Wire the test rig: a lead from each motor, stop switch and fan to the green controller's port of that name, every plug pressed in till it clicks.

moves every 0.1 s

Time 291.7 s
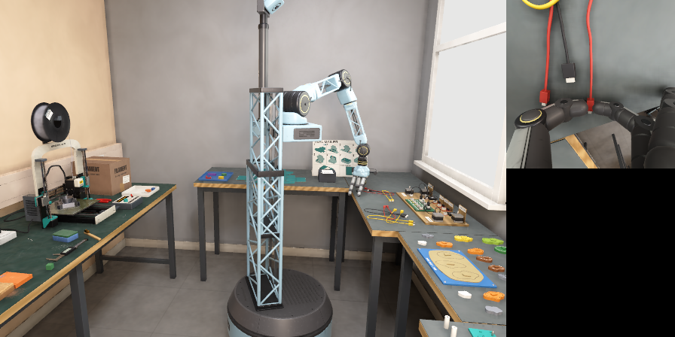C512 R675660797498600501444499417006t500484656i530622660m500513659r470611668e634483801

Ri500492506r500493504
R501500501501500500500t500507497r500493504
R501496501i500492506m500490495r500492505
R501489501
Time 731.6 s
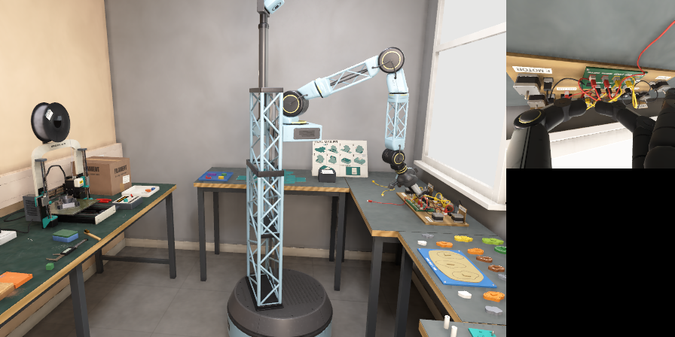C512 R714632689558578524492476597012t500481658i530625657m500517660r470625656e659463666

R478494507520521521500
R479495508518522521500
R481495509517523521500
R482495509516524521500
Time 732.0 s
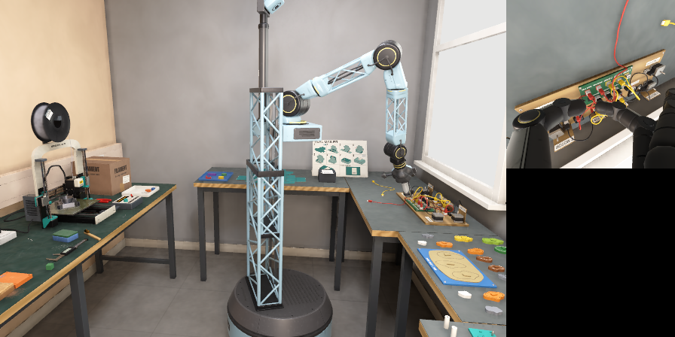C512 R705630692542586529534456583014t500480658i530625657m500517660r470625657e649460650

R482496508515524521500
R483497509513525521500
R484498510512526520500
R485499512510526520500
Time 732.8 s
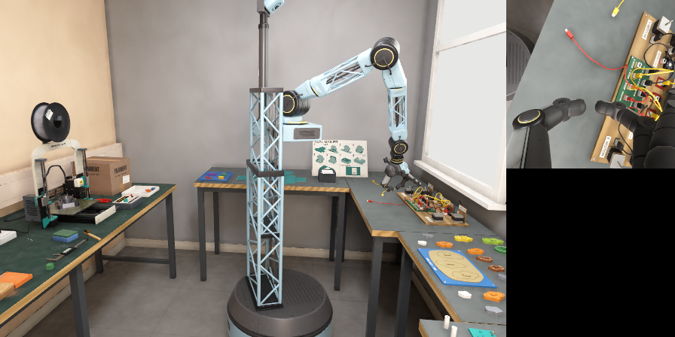C512 R691629701514593534597481513014t500480658i530625657m500517660r470625657e645459645

R488502513503529518500
R488503514501529517500
R489504515500530516500
R490504517499530516500
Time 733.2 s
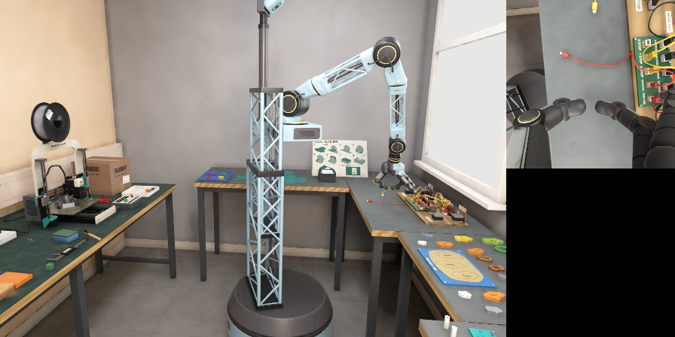C512 R685630707505595532595506469014t500480658i530625657m500517660r470625657e651456657

R490505517498530515500
R491506517496531514500
R491507518495531513500
R493507519495531511500
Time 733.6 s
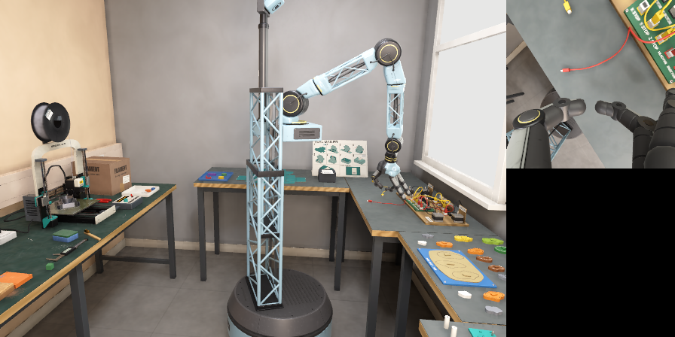C512 R681633714498596527567522429014t500480658i530625657m500517660r470625657e658454675

R494507519494532510500
R494508519493532509500
R494509521492532508500
R494510522492532506500
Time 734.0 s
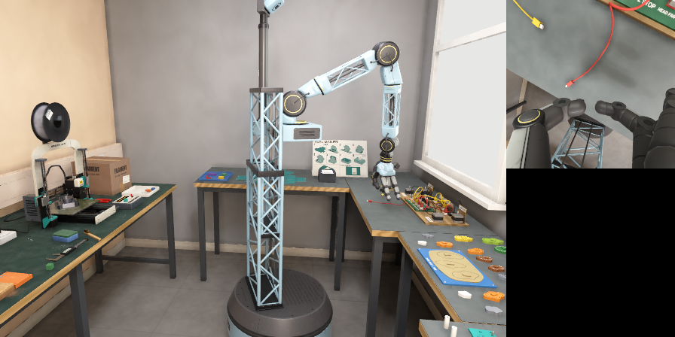C512 R678636722495598519522520405014t500480658i530625657m500517660r470625657e663454696

R494510523492532505500
R493512524491533503500
R493514526491533502500
R492516527491531500500
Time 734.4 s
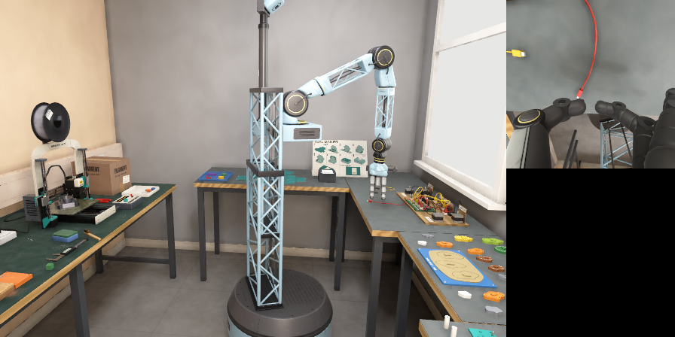C512 R675642732497600509472508404014t500480658i530625657m500517660r470625657e665457719

R494518523492527499500
R495520516494519499500
R498518509496511499500
R499511504498505499500
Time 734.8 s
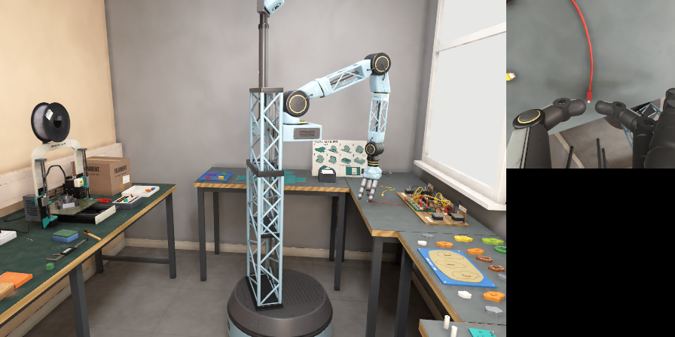C512 R673650739500600500445500417014t500480658i530625657m500517660r470625657e666465733

hold
hold
hold
R500511500502500501500
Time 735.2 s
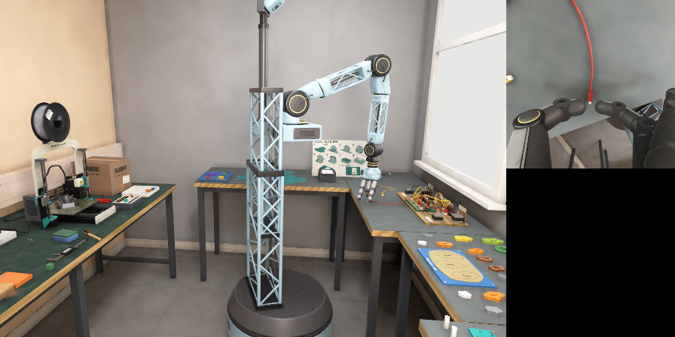C512 R673651740500600499444500417014t500480658i530625657m500517660r470625657e667466732

R500521500503500502500
R500523499502500502500
R500517500
R499509501
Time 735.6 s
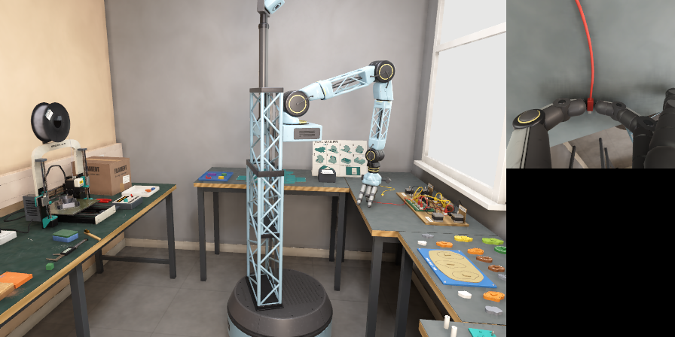C512 R673659740498600502443500417014t500480658i530625657m500517660r470625657e671474728

hold
hold
Rt500502500m500499500
Rt500505500m500495500
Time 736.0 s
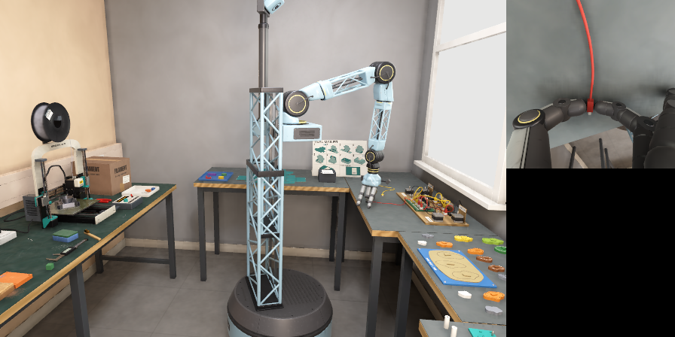C512 R673660740498600502443500418013t500481658i530625657m500517660r470625657e671475727

hold
Rt500504500
Rt500500499m500499499
Rt500502498i500496503m500494497r500497503
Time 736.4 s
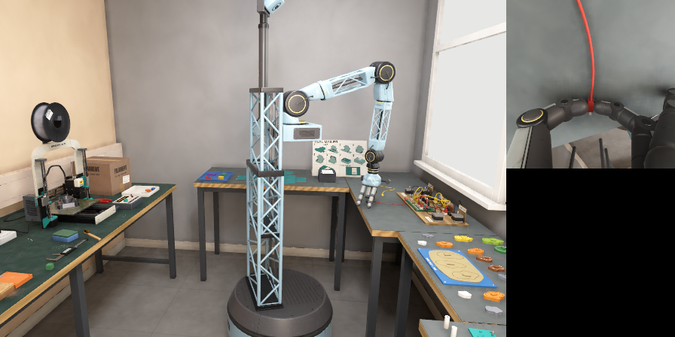C512 R673660740498600502443501418007t500484658i530625657m500514660r470625657e671475727

Rt500505496i500493506m500490494r500493506
Rt500506497i500493506m500489495r500491507
Rt500507497i500492506m500489495r500492506
Rr500492506
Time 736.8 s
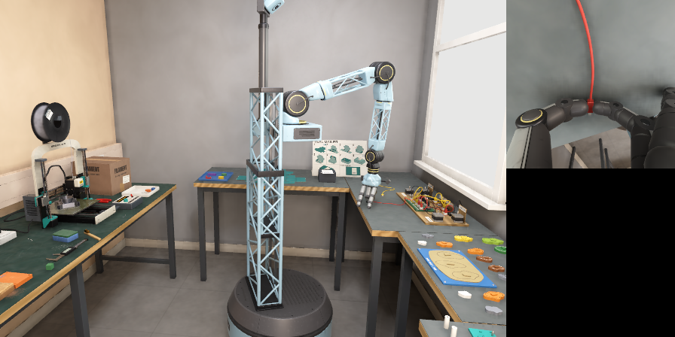C512 R673660740498600502443500418005t500484657i530621660m500512659r470616664e671475728

Ri500492506r500492505
Ri500492506r500492505
Rr500492505
R501499501i500492506m500489494r500492505
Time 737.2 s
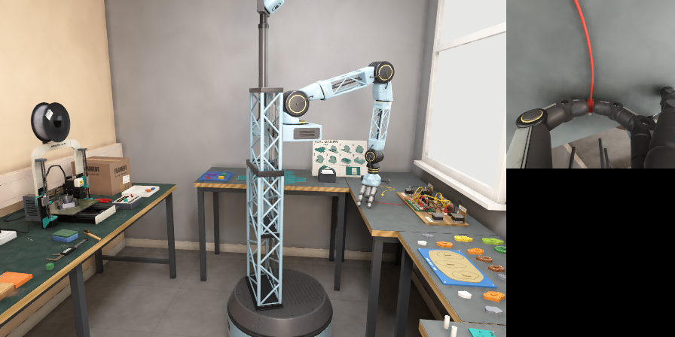C512 R672660739497600501443499418004t500485657i530619662m500513659r470612667e671474730

R502496501
R502491501i500492506r500492505
R501488501i500492505r500492505
R500491500i500492505r500492505
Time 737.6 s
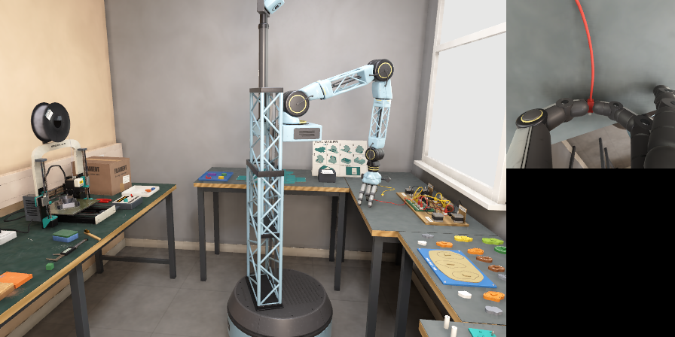C512 R673656740498600502443500418004t500485657i530610668m500513659r470604672e669471730

Ri500492505r500493504
Ri500492505
Ri500492505
R498500499
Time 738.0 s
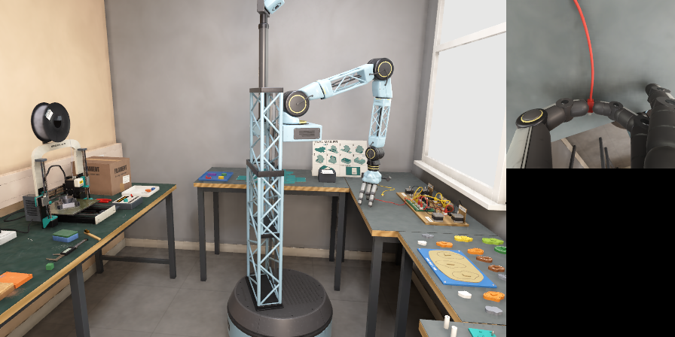C512 R673655740498600502443501418004t500485657i530601674m500513659r470598675e669470730

R492499489499499500500
R485498477497497501500
R479497467492491502500e497496510
R475497463488486504500e492498540
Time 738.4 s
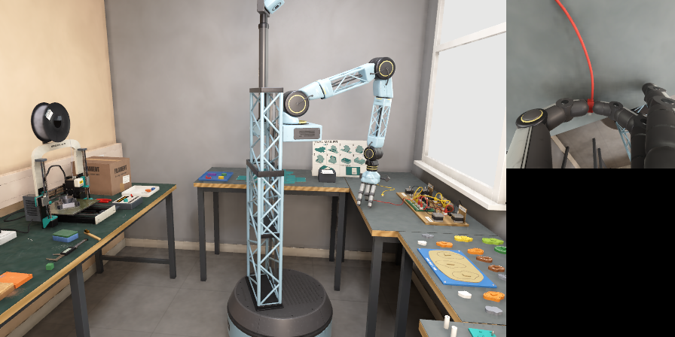C512 R667655731497600496449495414004t500485657i530598676m500513659r470598675e669469727

R476497464487481505500e489502557
R479497461488479506500e488506559
R481497457491477507500e495507529
R483498456495475507500e504505491
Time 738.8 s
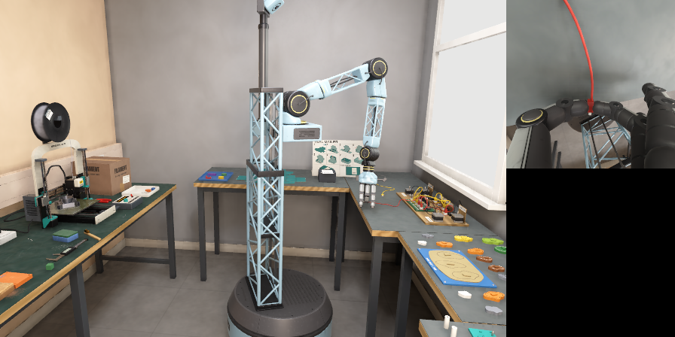C512 R658653714493598479478478405004t500485657i530598676m500513659r470598675e666470742

R486500460499478505500e509502465
R490500468502483503500e509500452
R493500474504486502500e506498450
R494500474505487502500e504498449
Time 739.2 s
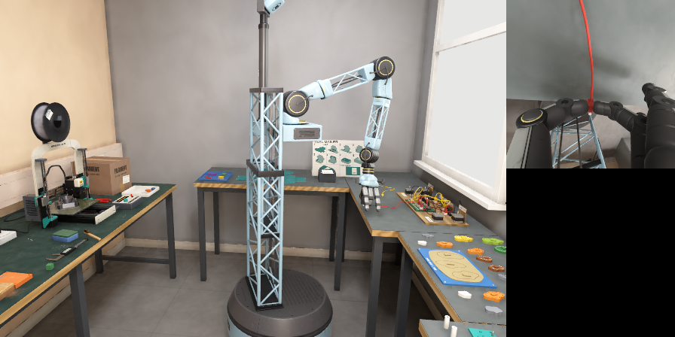C512 R654653699493598479507480402004t500485657i530598676m500513659r470598675e670470723

R495501474507488501500e501498443
R496500474508490500500e498497437
R496500474508490500500e495497435
R497500474508490499500e491498435
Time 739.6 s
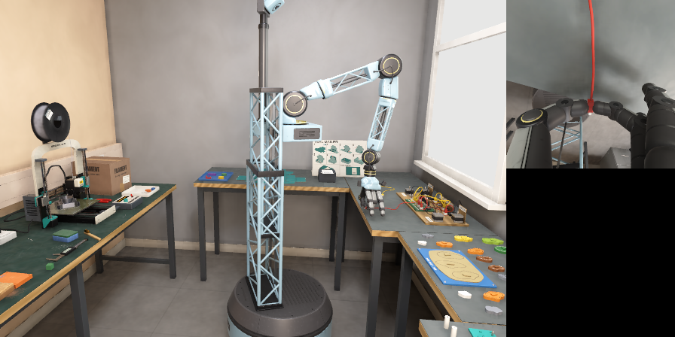C512 R652653688495599489523490403004t500485657i530598676m500513659r470598675e670469698

R496501471509491499500e487499433
R496501473508492499500e485499439
R497500484505496499500e490499464
Re496500487
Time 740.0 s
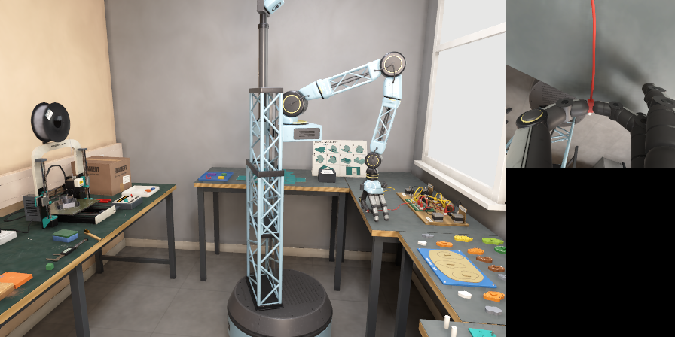C512 R651654678497600499534500406004t500485657i530598676m500513659r470598675e665469676

hold
R500500500500500500500
R500500499
R500500496
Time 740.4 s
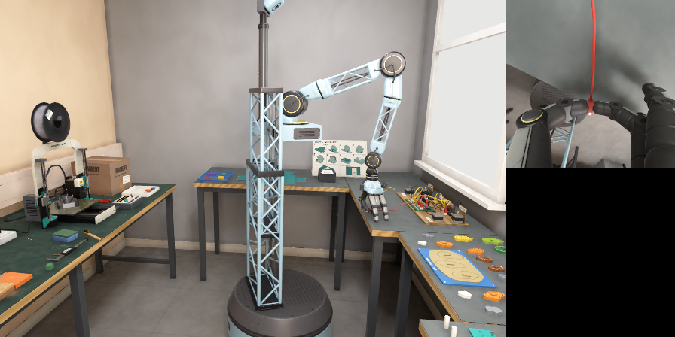C512 R651654679497600499534500406004t500485657i530598676m500513659r470598675e665469675

R499499486499499500500
R498497473497497499500
R498497467493494499500
R499497466492490499500
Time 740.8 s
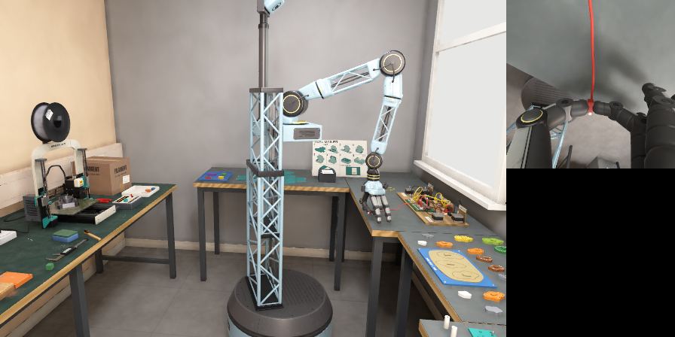C512 R650653669498600494538495408004t500485657i530598676m500513659r470598675e664468674

R501497466495487500500
R502498464500487501500
R503499467505490501500e483496461
R503499474507493502500
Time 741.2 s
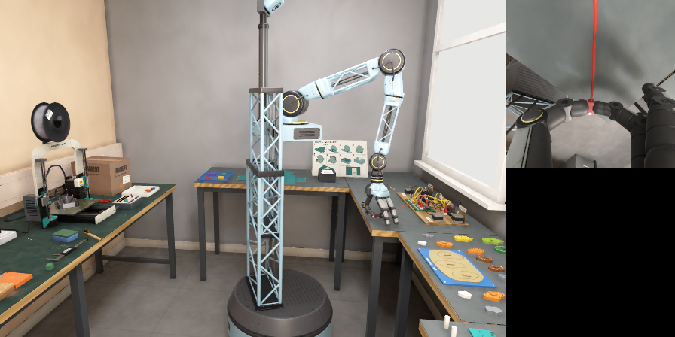C512 R651652654499600494554495416004t500485657i530598676m500513659r470598675e660467665

R502499483505496501500
hold
R500500499501500500500
R500500501
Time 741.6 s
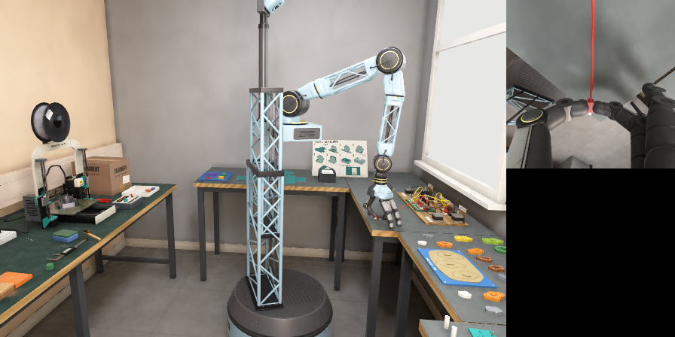C512 R652652650498600499557500418004t500485657i530598676m500513659r470598675e655467656

hold
hold
hold
R509502505499500498500
